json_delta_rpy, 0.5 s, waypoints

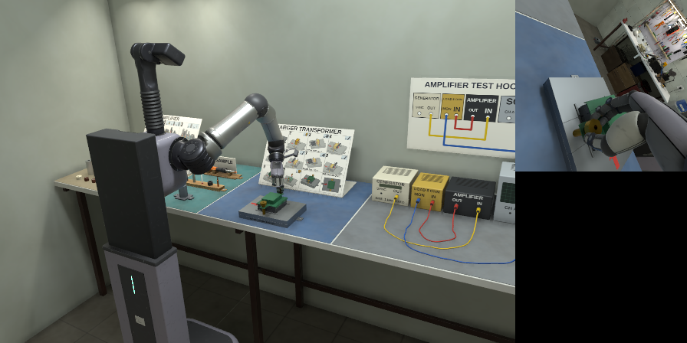R 425 -278 83, -1 1 -100, -89 -45 1, 18, tips 12 23 104, 21 53 105, 5 55 105, -8 36 47. Base. Camera -986 -1073 766, 79 50 -35, 52 -85 -6

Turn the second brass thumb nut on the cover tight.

{"arm": {"position": {"x": -0.3, "y": -0.2, "z": 1.1}, "rotation": {"roll": -0.1, "pitch": -0.5, "yaw": 47.1}, "grip": 0.35, "thumb": {"thumb_x": 0.0, "thumb_y": -5.6, "thumb_z": 0.1}, "index": {"index_x": -0.1, "index_y": 5.2, "index_z": 0.2}, "middle": {"middle_x": -0.1, "middle_y": 4.8, "middle_z": 0.0}, "ring": {"ring_x": 0.0, "ring_y": -0.6, "ring_z": 0.5}}, "base": {"forward": -0.1, "left": 0.0, "turn_left": 0.0}}
